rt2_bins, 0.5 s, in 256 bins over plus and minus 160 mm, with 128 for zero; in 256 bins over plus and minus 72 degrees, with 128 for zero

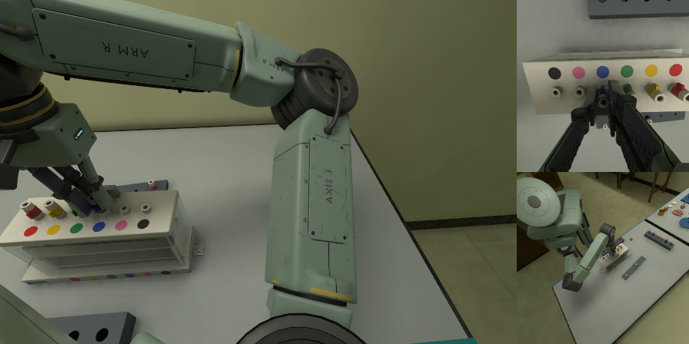R 318 359 193, 0 0 -100, -48 88 0, 13. Base. Head 26 46. Camera 228 35 481, 62 30 -72, 44 -90 0

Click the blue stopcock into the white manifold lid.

0 128 128 111 128 128 128 239 128 128 128 128 128
